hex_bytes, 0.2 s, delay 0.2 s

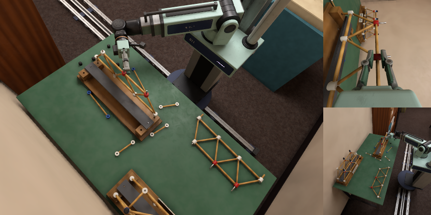R -55 802 504, 20 1 -98, 0 -100 -1, 19. Base. Camera 1012, 12 92 38, 99 -12 0

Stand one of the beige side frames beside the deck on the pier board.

7F07D4800800800800FEF800800800
